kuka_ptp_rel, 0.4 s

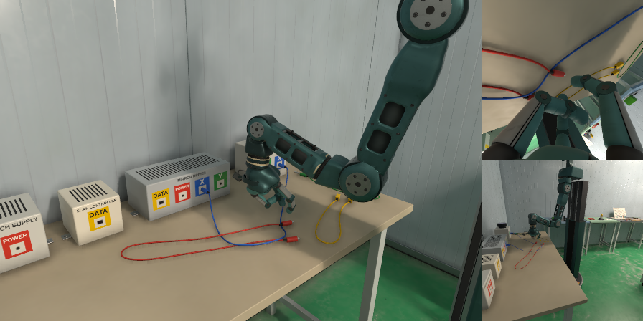R joints 1 8 107 7 -110 130, 374 -55 878, -33 -41 -85, -53 -66 53, 34, tips 0 29 106, 21 12 153, -20 12 152. Torso joints 732. Base. Camera 33 744 1324, 48 -81 -33, -86 -51 0

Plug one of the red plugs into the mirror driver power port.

PTP_REL {A1 0.03, A2 -0.33, A3 -0.67, A4 -0.04, A5 1.01, A6 -0.16}
GRIP(33.9)
